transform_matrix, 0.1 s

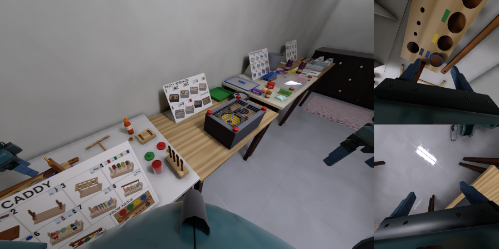R 325 -462 283, 0 0 -100, 0 100 0, 110. L 330 629 152, 7 -11 -99, 44 90 -7, 75. Base. Camera 113 3 606, 74 3 -67, 4 -100 0
right matrix: -1.000 -0.001 0.000 0.325 -0.001 1.000 0.000 -0.462 0.000 0.000 -1.000 0.283; gripper: 0.110
left matrix: -0.896 0.439 0.066 0.330 0.431 0.896 -0.107 0.629 -0.105 -0.067 -0.992 0.152; gripper: 0.075
base: 0.000 0.000 0.000

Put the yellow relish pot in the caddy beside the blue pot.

left matrix: -0.993 0.110 0.038 0.307 0.106 0.990 -0.091 0.644 -0.048 -0.087 -0.995 0.182
